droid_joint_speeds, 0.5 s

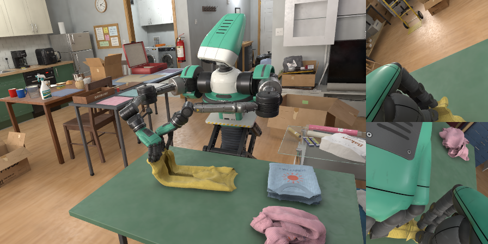R joints 100 31 -83 59 115 -74 -60, 637 -119 120, -1 -3 -100, 10 99 -3, 0, tips 16 36 125, 22 51 126, 4 50 126, -13 47 122, -28 49 110. L joints 99 17 -88 86 89 -48 -3, 533 -143 118, 3 -11 -99, -31 94 -11, 1, tips 14 -35 126, 21 -50 125, 4 -52 126, -12 -47 122, -27 -49 109. Torso joints 166. Base. Camera 1429 481 628, -81 -47 -34, -47 88 -9

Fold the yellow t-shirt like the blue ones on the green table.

[0.14, -0.18, -0.07, 0.10, -0.06, 0.03, 0.33, 1.00, 0.000, 0.000, 0.000, 0.000, 0.000, 0.000, 0.000, 0.000, 0.000, 0.000, 0.000, 0.000, 0.000, 0.000, 0.000, -0.04, 0.49, 0.12, 0.46, 0.05, 0.07, -0.04, 1.00, 0.000, 0.000, 0.000, 0.000, 0.000, 0.000, 0.000, 0.000, 0.000, 0.000, 0.000, 0.000, 0.000, 0.000, 0.000, 0.003, 0.000, 0.000, 0.000]
